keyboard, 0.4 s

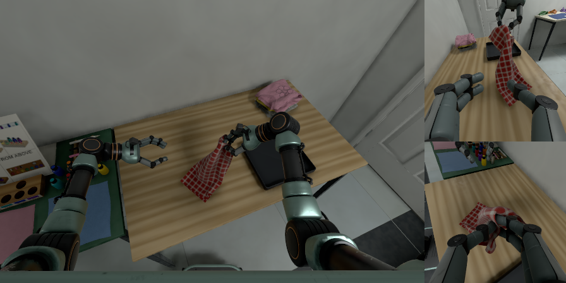R 58 634 434, -69 70 17, 9 -15 98, 0, tips 0 -7 143, 12 7 145, -12 7 145. L -190 652 417, 86 43 27, 22 16 -96, 40, tips 0 29 146, 12 -28 147, -12 -28 147. Base. Head 0 54. Camera 1671, 0 81 58, 100 0 0

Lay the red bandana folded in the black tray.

R> a3 r4 s3 i2 q10 l2 L> d14 r4 w3 k1 e5 j3 thumb 0 1 0
